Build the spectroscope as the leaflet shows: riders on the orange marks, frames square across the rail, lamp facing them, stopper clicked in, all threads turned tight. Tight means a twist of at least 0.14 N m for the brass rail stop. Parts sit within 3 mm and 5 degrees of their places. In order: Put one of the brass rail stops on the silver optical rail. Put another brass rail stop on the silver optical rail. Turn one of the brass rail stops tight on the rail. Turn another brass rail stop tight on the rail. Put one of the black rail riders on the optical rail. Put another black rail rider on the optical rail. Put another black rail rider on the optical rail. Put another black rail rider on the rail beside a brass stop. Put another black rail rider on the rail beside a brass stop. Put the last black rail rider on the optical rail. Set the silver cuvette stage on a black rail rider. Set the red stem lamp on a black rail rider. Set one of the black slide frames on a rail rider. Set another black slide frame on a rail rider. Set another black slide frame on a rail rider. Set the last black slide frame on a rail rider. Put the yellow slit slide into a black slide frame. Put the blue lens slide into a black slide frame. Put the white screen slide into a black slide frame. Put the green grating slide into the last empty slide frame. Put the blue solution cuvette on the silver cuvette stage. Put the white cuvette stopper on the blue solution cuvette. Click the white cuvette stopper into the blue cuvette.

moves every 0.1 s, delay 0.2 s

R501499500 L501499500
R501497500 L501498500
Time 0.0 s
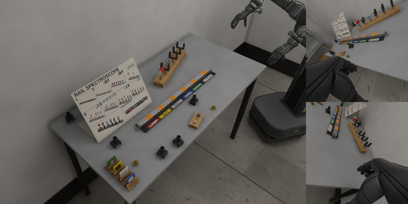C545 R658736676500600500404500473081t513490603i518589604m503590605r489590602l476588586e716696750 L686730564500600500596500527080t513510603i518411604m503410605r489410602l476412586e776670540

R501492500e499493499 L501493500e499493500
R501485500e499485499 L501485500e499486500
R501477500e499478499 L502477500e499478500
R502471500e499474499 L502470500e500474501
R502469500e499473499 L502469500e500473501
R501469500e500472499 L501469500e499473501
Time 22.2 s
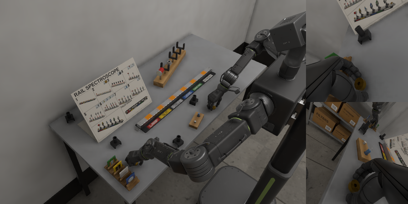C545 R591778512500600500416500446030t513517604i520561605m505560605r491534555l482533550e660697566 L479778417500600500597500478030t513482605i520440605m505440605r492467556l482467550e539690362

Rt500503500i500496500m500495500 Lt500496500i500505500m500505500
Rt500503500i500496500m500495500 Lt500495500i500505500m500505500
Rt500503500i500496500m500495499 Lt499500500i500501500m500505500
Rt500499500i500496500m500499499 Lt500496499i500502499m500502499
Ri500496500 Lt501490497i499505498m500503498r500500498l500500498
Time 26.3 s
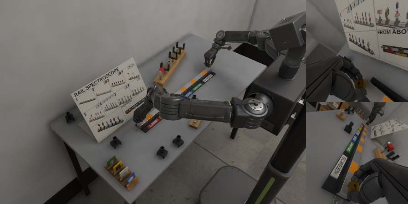C545 R596766600500600500421500439018t513522604i520553605m505552605r492536547l482535543e661697566 L483766477500600500589500546018t513477604i520446605m506446605r491465547l482465543e520684422

R500498497 L500499498
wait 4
R500500498 L501501499502499500500
R500502497 L501504498503499500500
R500504497 L500506498
R501505498 L500506498t502485495m499506498r500499500
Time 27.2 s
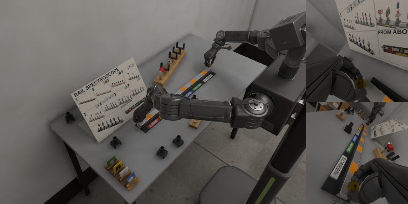C545 R596766600500600500421500439018t513522604i520553605m505552605r492536547l482535543e662697566 L483766477500600502589499546018t513477604i520446605m506446605r491465547l482465543e520685422

R501506499 L500506499
R501506499 L501505499
L501504499
hold
Rt502513496m500491496
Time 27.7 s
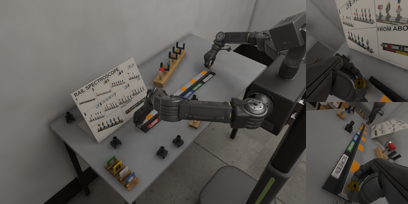C545 R596769600500600500421500439018t513522604i520553605m505553605r492536547l482535543e661699566 L483769477500600503589499546018t513477604i520446605m505447605r491464547l482465543e520686422

hold
hold
R502499498500508500500 L500499499499508500500
R502499498500518501500e519492502 L500499499498518500500
R503499498501537500500 L501499499498538500500
R503499498501550500500 L501499499498552500500e498499464
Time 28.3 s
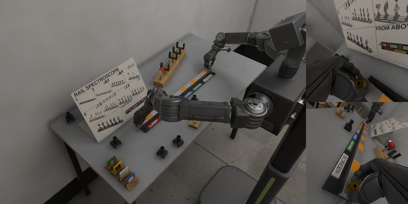C545 R596769600500600500414500449018t513522604i520553605m506552605r492536547l482535543e663698566 L483769477500600501594499535018t514477604i520446605m505447605r491464547l482465543e519686421

R502498498500546501500 L501499499499548500500
R502498497500533502500 L501499499500534501500e501506470
R502499498499521502500 L501499499501522501500t499485496i499508498
R502499498500516501500 L501499499501517500500
R502499498500515500500 L501499498501516500500
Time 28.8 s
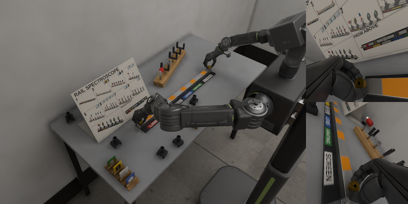C545 R596769600500600500400500498018t512522604i520553605m506553605r492536547l482535543e675691567 L483769477500600499599500483018t515477604i520446605m505447605r491464547l482465543e519686408

R502498497500515500500 L501499498500515500500
R502499497500515500500 L501499498500515500500
R501499497500515500500 L501499499500514500500
R501499497500514500500t504512497i498493498 L501499499501515500500
R501499497500515500500 L501499498501515500500
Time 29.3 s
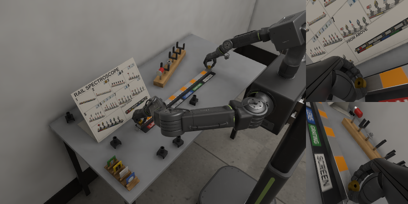C545 R596769600500600500402500522018t512523604i520553605m506554605r492536547l482535543e676686567 L483769477500600499592500460018t514476604i520446605m505447605r491464547l482465543e520686403

R502499497500517500500 L501499498501518500500
R502499496499519500500e482477500 L501499499500520500500e501502492
R502499496499521499500e492492500 L500499499500522500500
R501499496499522500500e507509500 L501499498500522500500t499486496
R501499497500522500500e513518500 L501499498500523500500
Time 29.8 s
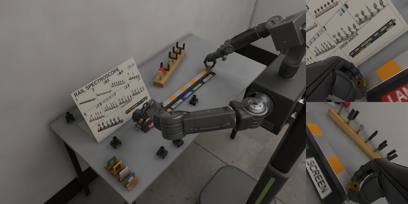C545 R596769600500600500410500543018t513523604i520553605m506554605r492536547l482535543e671677567 L483769477500600500579500439018t514476604i520445605m505447605r491464547l482465543e520686399

R501499497501523500500 L501499498500523500500
R502499498501525500500m499488495e509523500 L501499498500526499500e498492506
R502498498501529500500 L501499498500528500500e498498504
R502498498501531501500e498512500 L500499498500531500500e501514498
R501498497500533501500e490512501 L500499498500532501500e502515497
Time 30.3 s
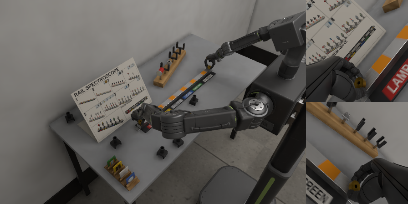C545 R596769599500600500430500572018t515524604i520553605m506555605r492536547l482535543e676685567 L483769477501600499552499414017t513476604i520445605m505446605r491464547l482465543e520684399

R501499497500538500500t500510498 L500499497500538500500e502537498
R500499497500546500500 L500499498500547500500
R500499497500554500500 L500499497501556499500
R500499497500561500500e451504498 L500500497501564499500t498487496i498510497
R500499496500561499500e444496495 L501499498502564498500
